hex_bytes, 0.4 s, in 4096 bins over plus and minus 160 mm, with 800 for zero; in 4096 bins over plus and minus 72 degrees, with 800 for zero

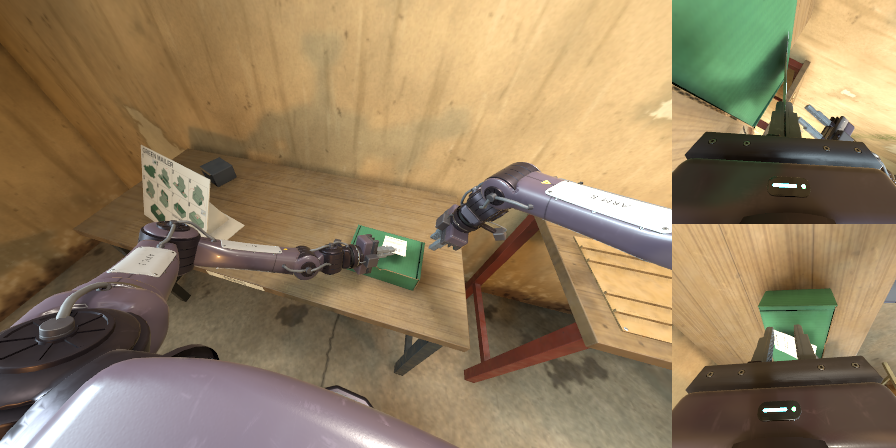R 296 541 412, -20 96 22, -35 14 -93, 28. L 168 583 408, 89 30 34, 15 -91 40, 0. Base. Head 20 48. Camera 708, 0 75 67, 100 0 0

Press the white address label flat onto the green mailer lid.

4417E5AE1800800800BED8386AD811800800800FFF800800800800800
